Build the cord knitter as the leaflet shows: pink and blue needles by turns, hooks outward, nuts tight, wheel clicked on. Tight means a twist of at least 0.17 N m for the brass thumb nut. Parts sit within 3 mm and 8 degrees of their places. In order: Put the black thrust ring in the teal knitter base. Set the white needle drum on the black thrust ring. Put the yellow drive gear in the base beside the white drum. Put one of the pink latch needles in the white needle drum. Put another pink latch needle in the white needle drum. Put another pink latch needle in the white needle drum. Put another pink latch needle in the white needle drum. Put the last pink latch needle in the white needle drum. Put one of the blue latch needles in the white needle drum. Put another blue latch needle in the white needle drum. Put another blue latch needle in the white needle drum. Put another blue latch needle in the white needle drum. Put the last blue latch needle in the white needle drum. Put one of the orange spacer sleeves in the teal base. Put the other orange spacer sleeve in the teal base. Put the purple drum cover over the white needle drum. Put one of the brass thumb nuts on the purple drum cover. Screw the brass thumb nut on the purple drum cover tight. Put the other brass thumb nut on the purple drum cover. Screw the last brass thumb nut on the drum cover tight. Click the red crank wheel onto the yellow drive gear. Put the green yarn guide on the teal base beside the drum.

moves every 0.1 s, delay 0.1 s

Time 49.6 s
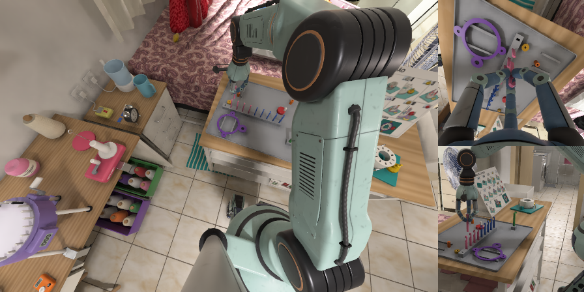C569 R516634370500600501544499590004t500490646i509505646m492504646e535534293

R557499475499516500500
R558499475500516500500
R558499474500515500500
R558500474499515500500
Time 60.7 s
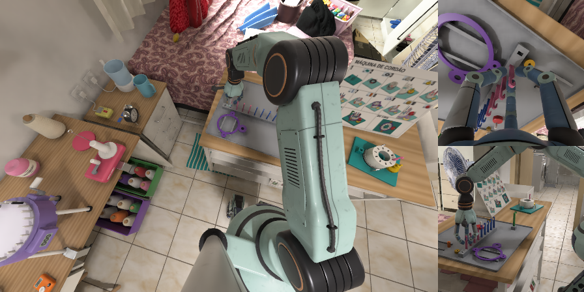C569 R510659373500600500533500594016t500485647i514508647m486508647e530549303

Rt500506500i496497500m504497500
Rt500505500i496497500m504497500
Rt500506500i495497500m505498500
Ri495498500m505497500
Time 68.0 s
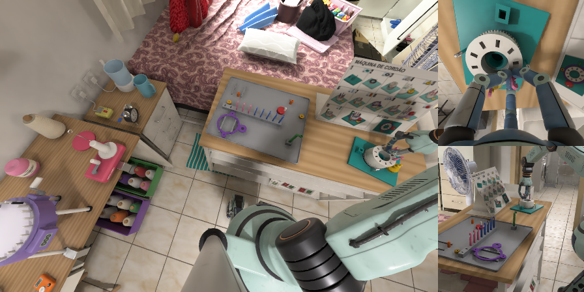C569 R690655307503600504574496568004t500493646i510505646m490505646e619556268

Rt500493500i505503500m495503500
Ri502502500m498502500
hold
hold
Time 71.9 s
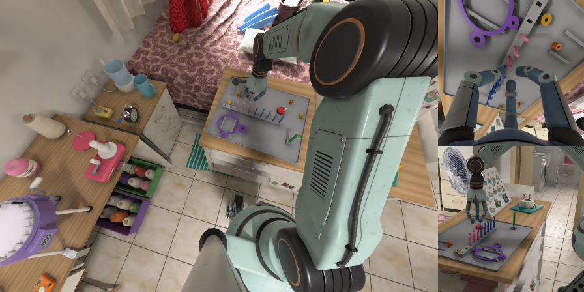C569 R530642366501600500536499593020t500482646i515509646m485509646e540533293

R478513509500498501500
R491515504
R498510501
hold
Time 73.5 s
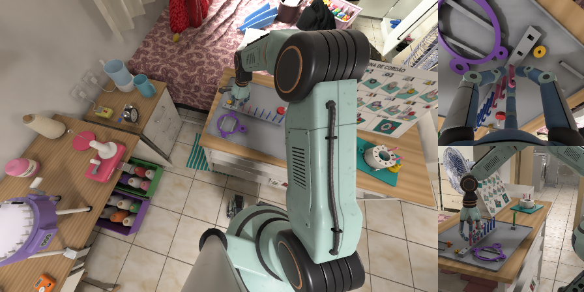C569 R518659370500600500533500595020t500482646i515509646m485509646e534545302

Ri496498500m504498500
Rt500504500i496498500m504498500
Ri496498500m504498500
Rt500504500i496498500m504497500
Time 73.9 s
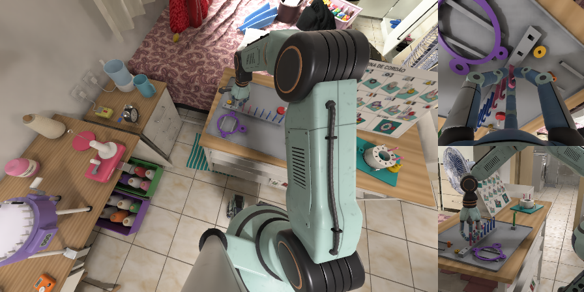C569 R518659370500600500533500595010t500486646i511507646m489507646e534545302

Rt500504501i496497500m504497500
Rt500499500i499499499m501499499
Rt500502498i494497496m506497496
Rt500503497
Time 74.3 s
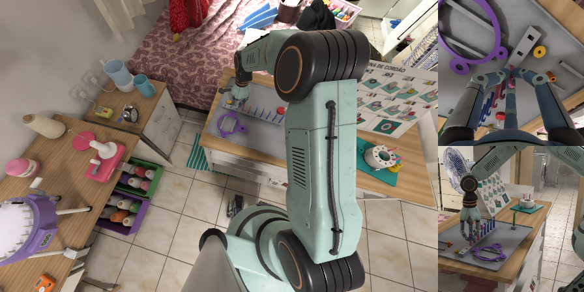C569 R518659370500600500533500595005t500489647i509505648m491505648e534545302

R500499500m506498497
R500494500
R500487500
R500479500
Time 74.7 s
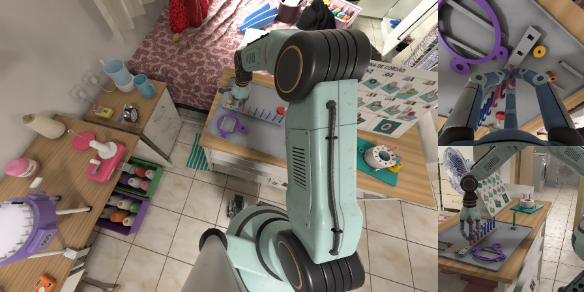C569 R518658370500600500533500595004t500489646i509505646m492504646e534545301

R500475500
R500477500
R500484500
R500492500
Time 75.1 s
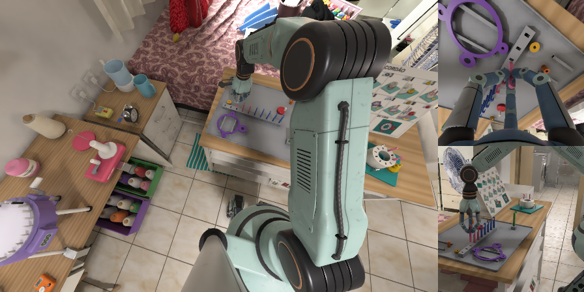C569 R518649370500600500533500595004t500489646i509505646m492504646e535540298

hold
hold
hold
R500492500
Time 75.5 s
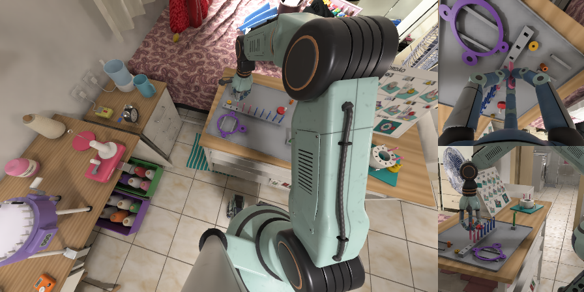C569 R518646370500600500533500595004t500489646i509505646m492504646e535539297

R502483499
R508474496500499500500
R518470493500498500500
R535478487500496500500
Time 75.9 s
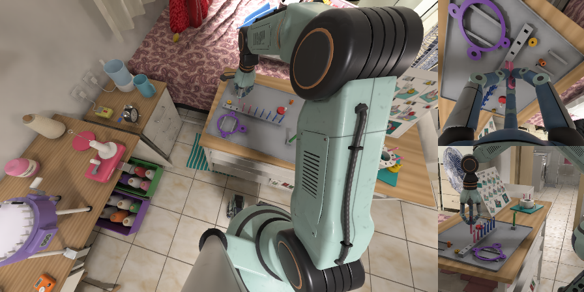C569 R521638369500600500532499595004t500489646i509505646m492504646e536535295

R550489481500493500500
R558496478500492500500
R561498476499492500500
R562499476499492500500
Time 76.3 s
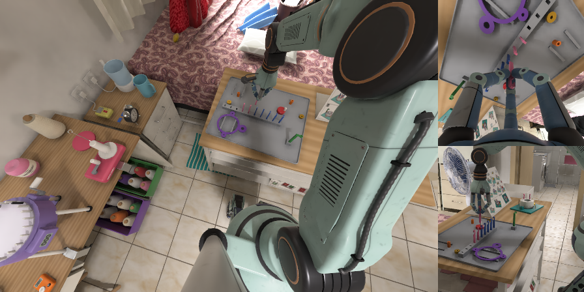C569 R542634361500600501522499598004t500489645i509505646m492504646e545527287

R561499476500492500500
R562499476500492499500
R562498476500492499500
R560499477500492499500
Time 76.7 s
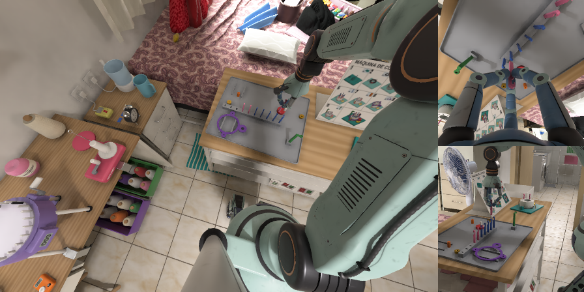C569 R570633351499600501510499599004t500490645i509505646m492504646e556521281

R561499477499492499500
R561499477499492499500
R562499477500492500500
R561499476500492499500
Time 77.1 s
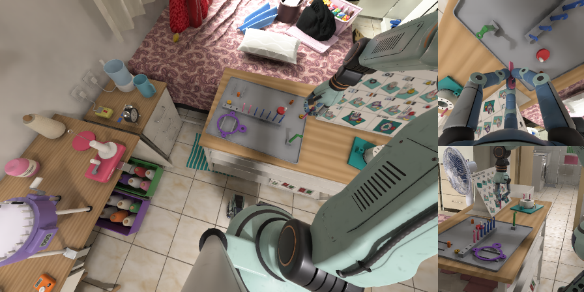C569 R596632341499600501498499600004t500490645i509505646m492504646e566520276

R561499476500491499500
R561499477500491499500
R561499478500492499500
R561499477500492499500
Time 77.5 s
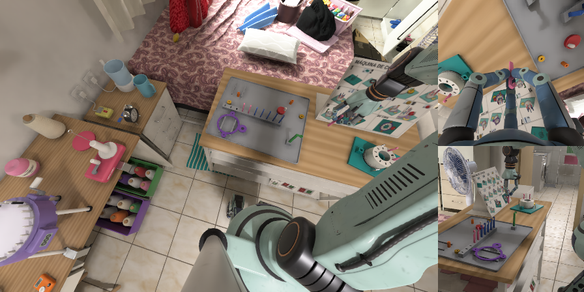C569 R623632331499600501485499599004t500490645i509505646m492504646e577522273

R562499476500492499500i494498497m506499497
R561499477500492499500
R561499477500492499500
R561499477500492499500
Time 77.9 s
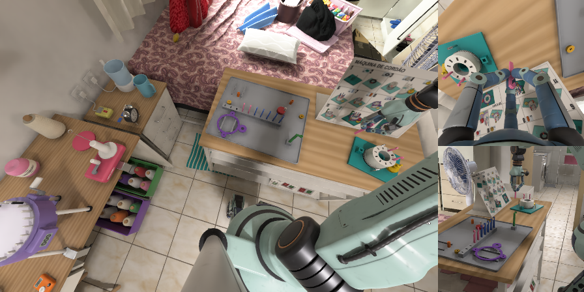C569 R650631322499600501473498596004t500490645i509505646m492505646e590527271

R561500477500492499500
R554501480500493499500
R546505482500494499500t500502500
R530516489500496499500m507499497
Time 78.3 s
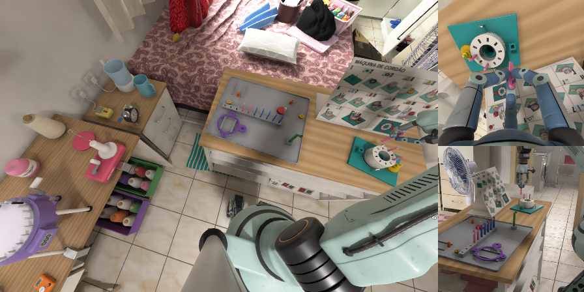C569 R674631312499600501462498593004t500490645i509505646m492505646e604537269

R515526495
R505526499
R501519500i494499497m506499497
R499511500
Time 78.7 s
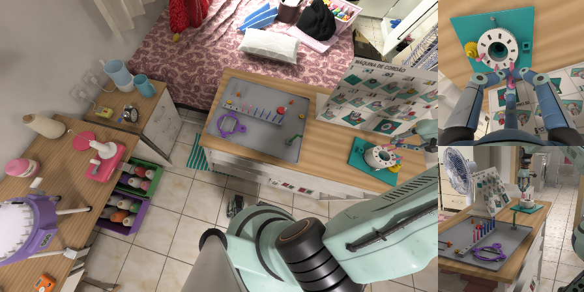C569 R681641310499600501460499592004t500490646i509505646m492505646e611545269

hold
hold
hold
R500500500498499499500
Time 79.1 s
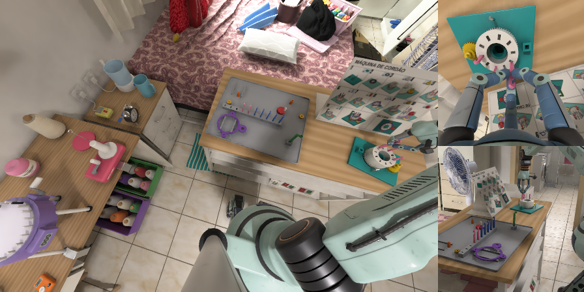C569 R681643310500600501460499592004t500490646i509505646m492505646e612546269

R500500500496499499500
R500503500
R500506500
R500507499
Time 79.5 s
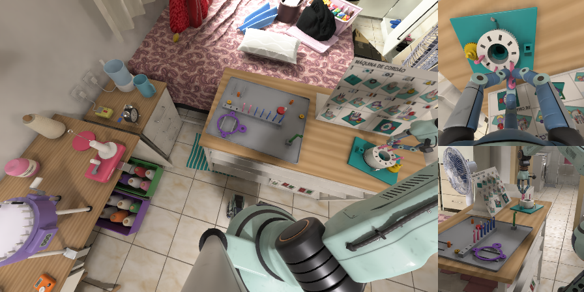C569 R681644310501600498459502591004t500490646i509505646m492505646e612546270

R500506499
hold
hold
hold
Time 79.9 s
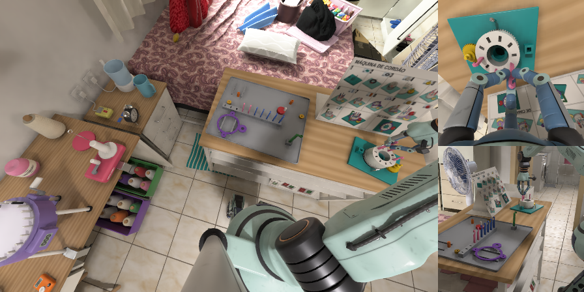C569 R681646310501600498459502591004t500490646i509505646m492505646e612547270

R500506500
R500512500
R500517500
R500520500
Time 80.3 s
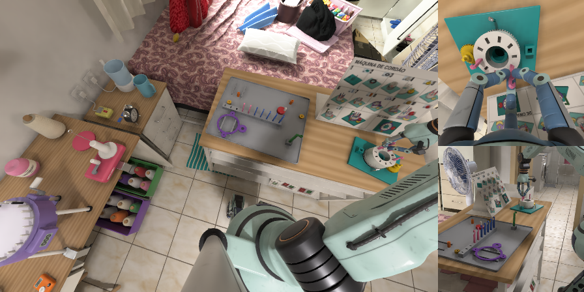C569 R681649310501600498459502591004t500490646i509505646m492505646e613549271

R500517500
R500511500t500501499i495499498m505499498
Ri498500500m502500500
R500502500t500499500i501501500m499501500
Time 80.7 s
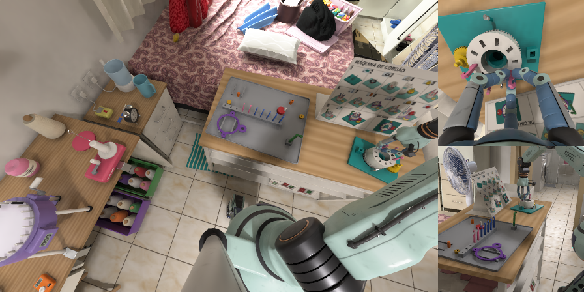C569 R681655310500600498459502591004t500490646i509505646m492505646e614552272

Rt500497501i503501500m497502500
Rt500496500i503502499
Rt500497500
Rt500498500m498501500
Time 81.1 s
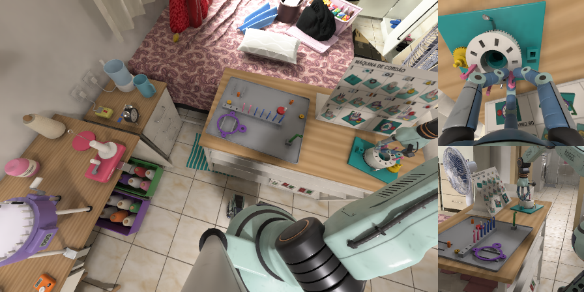C569 R681655310501600498459502591010t500487646i512507646m489507646e614552272

Ri501501501
Rt500499501
Rm499500500
Rt500499500m499500500
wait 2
R500493500
R500484500
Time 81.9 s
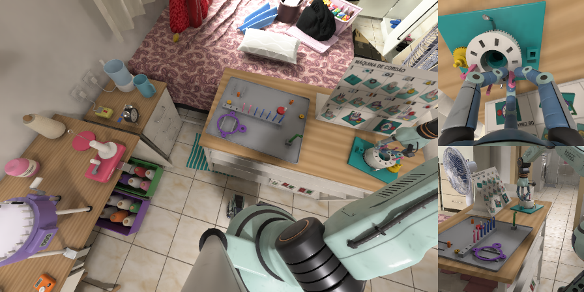C569 R681655310501600498459502591015t500485646i513508647m487508646e614552272

R500475500
R498471501
R490472504500501500500
R480478508500503500500
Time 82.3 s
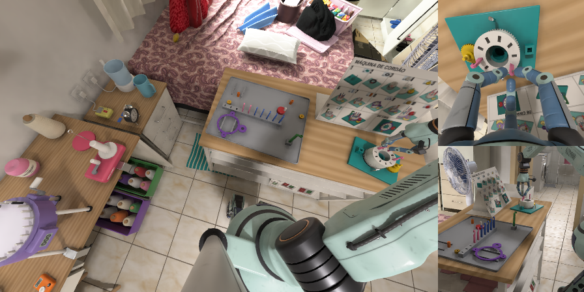C569 R680646310501600498459502591015t500485646i513508647m487508646e612547271

R465488513500505500500
R451496519500507500500t500497500i503501500m498501500
R443500522500508500500
R441500522500508500500t500498500i502501500m498501500
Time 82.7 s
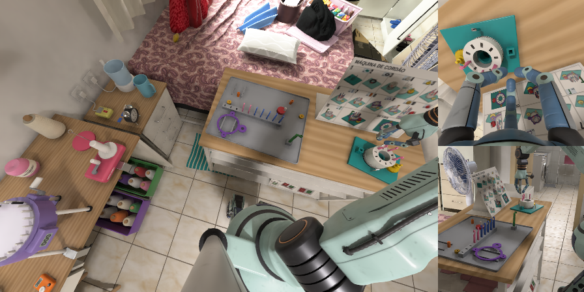C569 R666640315501600498466502594016t500484646i513508647m486508646e602537272

R441500522500508501500
R441501523500508501500
R440501523500509501500
R441501522500509501500
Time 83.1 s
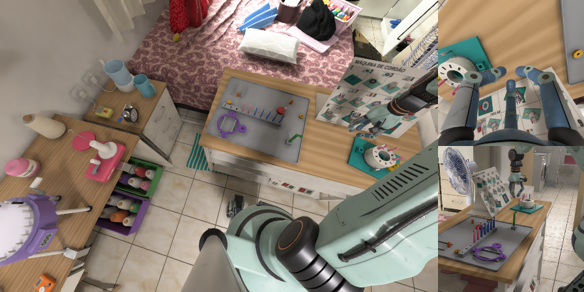C569 R640640325501600498478502597020t500482646i515509647m485509646e588529275

R441500523500508501500
R441500523501508501500
R441501523501508501500
R441501522500508501500
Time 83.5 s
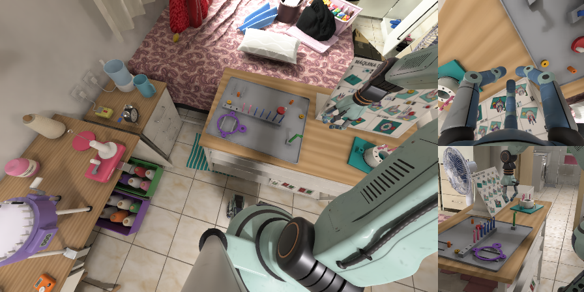C569 R614640334501600498490502600020t500482646i515509647m485509646e576524277

R440501522500508501500
R441501523501508500500
R442500523501508500500
R440500523500509501500
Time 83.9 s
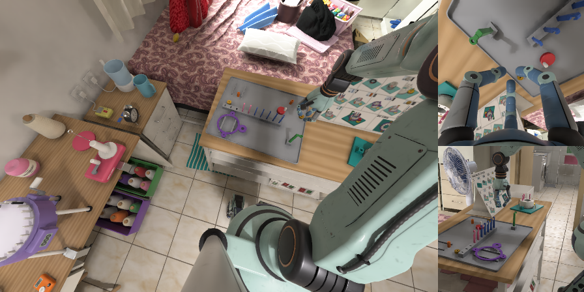C569 R588641344501600499503501600020t500482646i515509647m485509646e565523281

R441501523500509501500
R441501523501508501500
R440501523501508501500
R441501522500508501500
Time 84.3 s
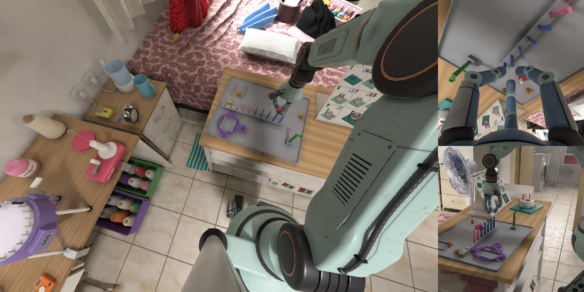C569 R562641353501600499516501599020t500482646i515509647m485509646e555525285

R441501523500508501500
R444501522501508501500
R451505519501507501500
R463509514501505501500
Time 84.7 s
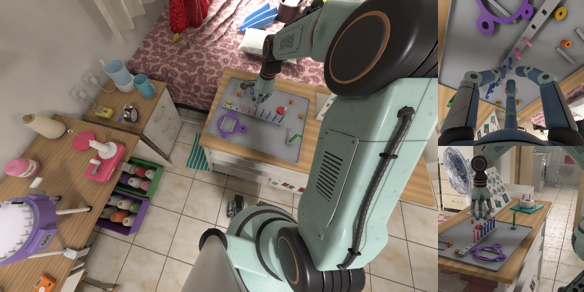C569 R537641363501600499528501596020t500482646i515509647m485509646e544530291

R478513509501503501500
R492514504
R498509501
R500503499500500500500
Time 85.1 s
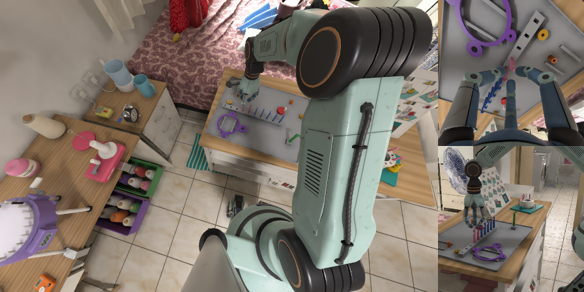C569 R526646367500600500533500595020t500482646i515509647m485509646e539536295

hold
hold
R501505501
R502511502
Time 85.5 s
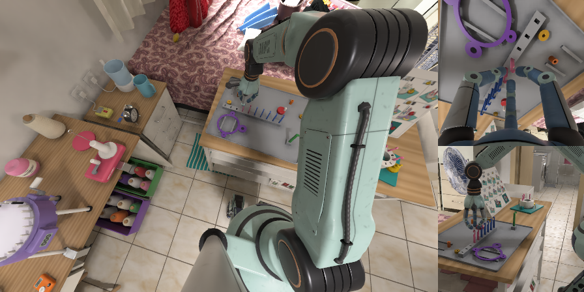C569 R526647367500600500533500595020t500482646i515509647m485509646e539536296

R502520502
R501525501
R500523500
R500514500
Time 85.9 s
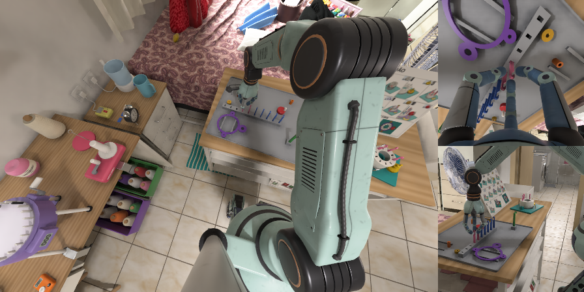C569 R526655367500600500533500595020t500482646i515509647m485509646e538540299

R500507500
hold
hold
Rt500505500i495497500m504498500
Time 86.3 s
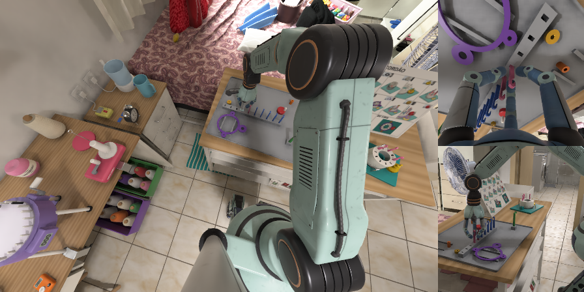C569 R526659367500600500533500595020t500482646i515509647m485509646e538542300

hold
Rt500505500i495497500m504498500
Rt500505500i495497499m504498500
Rt500504500i495497499m504498500
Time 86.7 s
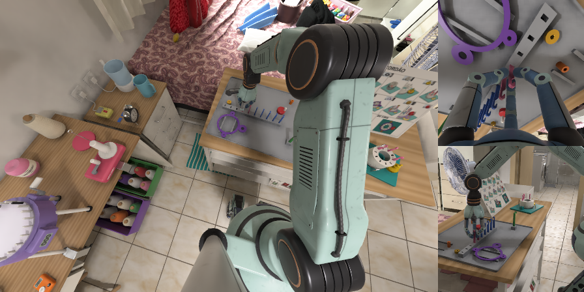C569 R526659367500600500533500595010t500487646i511506647m488507647e538542300

Rt500505500i495497500m504497500
R500499500t500501499i498499499m502499499
R500494500500501500500t500504497i494497496m506497496
R500488500
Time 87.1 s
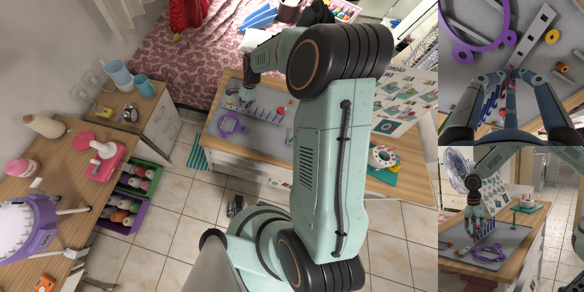C569 R526659367500600500533500595005t500490647i508505647m490506647e538542300

R500480500
R500475500t500502499
R500477500
R500484499
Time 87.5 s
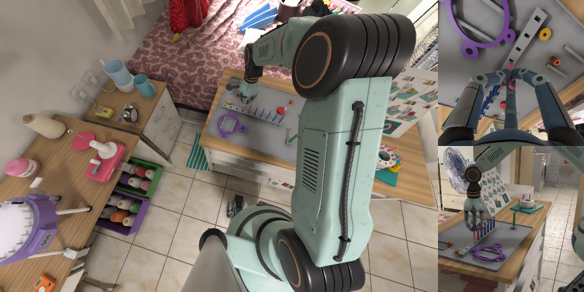C569 R526650367500600500533500594004t500491646i508504646m491505646e539538297

R500491500
hold
hold
hold
R500493500
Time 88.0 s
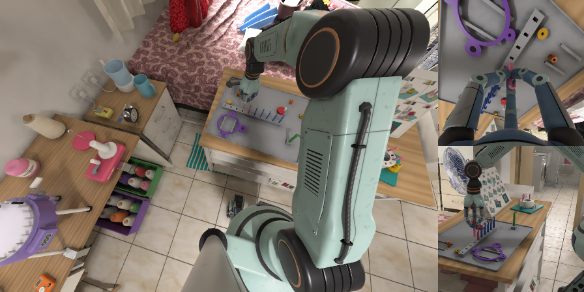C569 R526646367500600500533500594004t500490646i508504646m491505646e539536296

R501484500500499500500
R508474497500497500500
R517469492500493500500
R532477485500487501500
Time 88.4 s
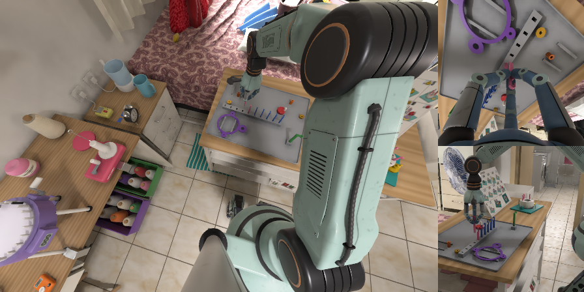C569 R528640367500600500531500595004t500490646i508504646m491505646e540533293

R546490478500482500500
R555496475500480500500
R556498474499479500500
R555499474499478500500
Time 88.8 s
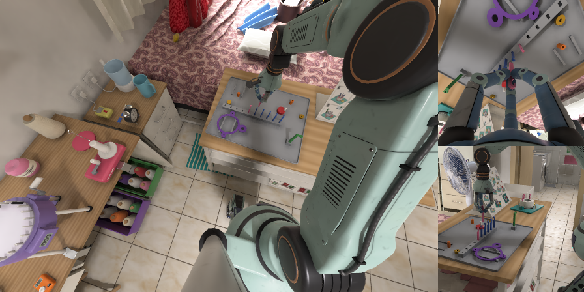C569 R546634358499600501508499600004t500490646i508504646m491505646e548524285

R556499474500478500500
R556499474500478499500
R556499474500478499500
R556499474500478500500
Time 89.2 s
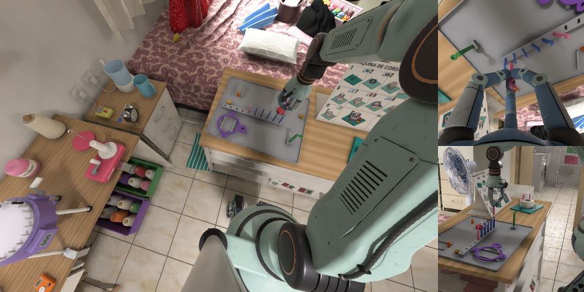C569 R570633348499600500475499597003t500491645i508504646m491505646e558520278

R556499474500478500500
R556499474500478499500
R556499474500478499500
R557499474500478499500m506499497
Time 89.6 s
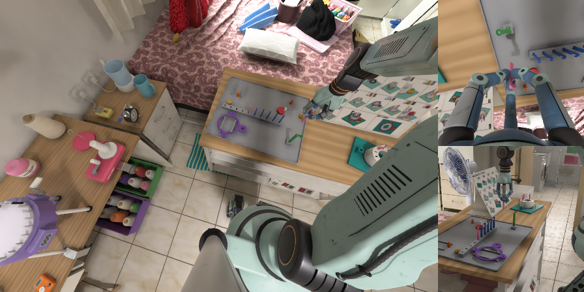C569 R594633336498600500445499584003t500491645i508504646m491505646e566518273

R556499475500478499500i494499497
R556499474500477499500
R556499474499477499500m506499498
R556499475500478499500
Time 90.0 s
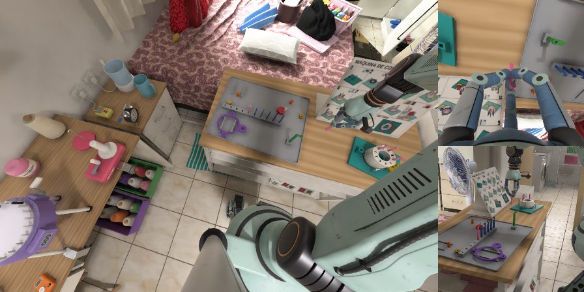C569 R619632325498600500421498561003t500491645i508504646m491505646e576519269

R556499475500478500500
R555499474500479500500
R556499473500478499500
R556499474500478499500t500501500
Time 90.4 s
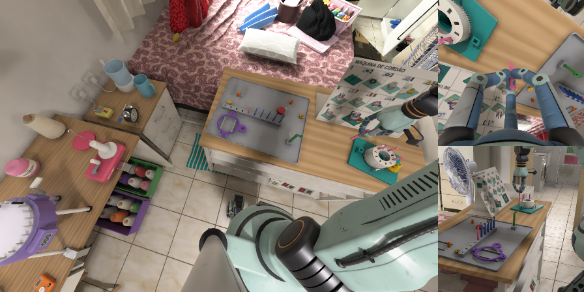C569 R643632314498600500406498533003t500491645i508504646m491505646e588523267

R555499475500478499500
R551501477500480499500
R543505480500483499500
R528516487500489499500
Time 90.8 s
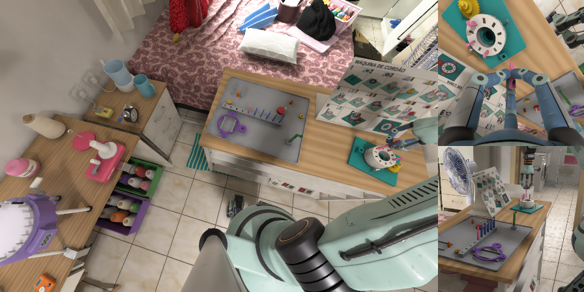C569 R667631304498600499400498501003t500491646i508504646m491505646e601530265

R514526494500495499500
R505526498500498499500
R501520500m507499497
R499511500
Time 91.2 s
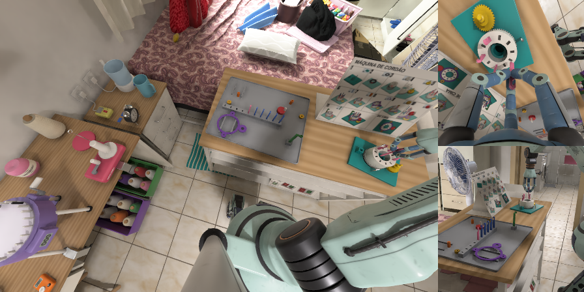C569 R675640300498600499401498490003t500491646i508504646m491505646e608537265

hold
hold
R501501501502500500500
R501503501503500499500
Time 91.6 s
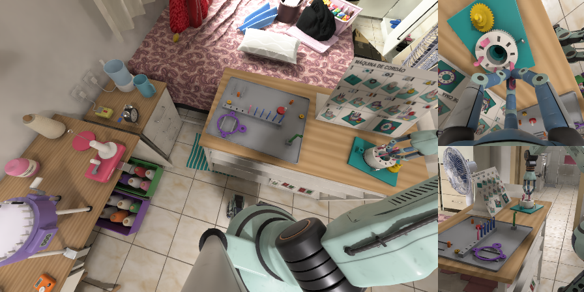C569 R675643300499600499400499490003t500491646i508504646m491505646e608538265

R501506500
R500507500
R500505500
R500502500
